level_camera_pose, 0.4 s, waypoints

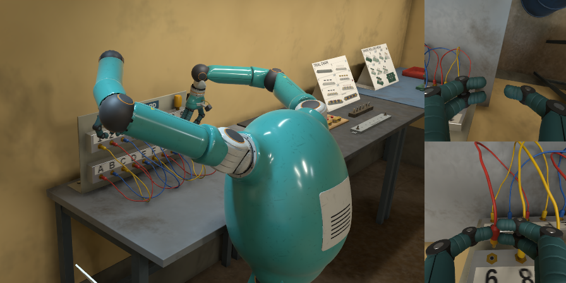R -51 680 1912, -12 99 11, -65 0 -76, 4, tips 0 -12 129, 12 10 130, -12 10 131. L -288 557 1442, -4 100 1, -54 -1 -84, 24, tips 0 21 129, 12 -20 130, -12 -20 131. Base. Camera 861, 2 36 93, 100 -5 0
R487670728488599511435500424004t500500500i500500500m500500500 L428639610496600501446499416024t500500500i500500500m500500500 B500500500

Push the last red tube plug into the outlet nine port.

R487670730488599510437501422000t500514491i500489494m500487493
